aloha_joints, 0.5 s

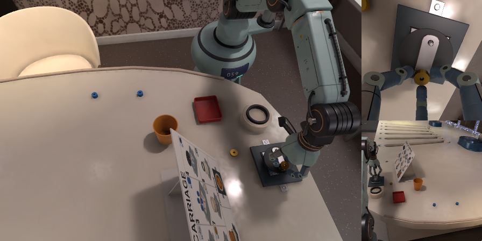R joints 10 44 63 1 67 -76, 621 -108 68, 1 0 -100, 40 92 0, 31, tips 0 -24 146, 20 12 146, -20 12 146. Torso joints 302. Base. Camera 778 -492 723, -51 16 -84, 29 96 1
[0.171, 0.763, 1.092, 0.018, 1.178, -1.333, 0.22, 0.000, -0.024, 0.146, 0.020, 0.012, 0.146, -0.020, 0.012, 0.146, 0.302, 0.000, 0.000, 0.000]

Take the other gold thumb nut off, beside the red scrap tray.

[0.172, 0.765, 1.087, 0.019, 1.183, -0.311, 0.22, 0.000, -0.023, 0.146, 0.020, 0.011, 0.146, -0.021, 0.012, 0.146, 0.302, 0.000, 0.000, 0.000]
